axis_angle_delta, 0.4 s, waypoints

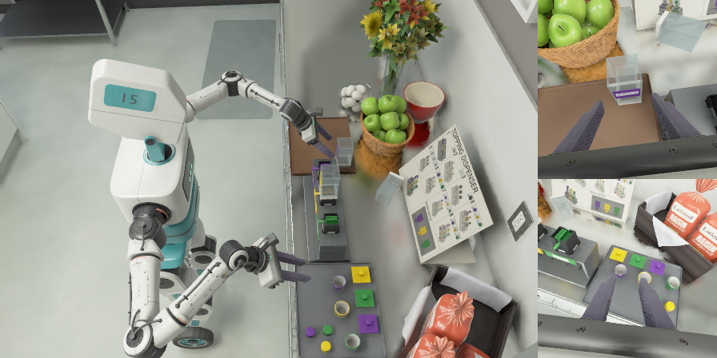R 499 -333 1143, 70 14 -70, 20 -98 0, 41. L 649 259 1019, 61 0 -79, 0 -100 -1, 85. Base. Camera 435 -870 2283, -2 61 -79, 100 -2 -4

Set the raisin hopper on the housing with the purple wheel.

right position: 0.0 0.0 0.0; rotation: 0.14 0.55 -0.83 0.7
left position: 4.0 -0.1 -2.5; rotation: -0.42 0.13 -0.90 0.8; gripper: 7.8
base: 0.0 0.0 0.0
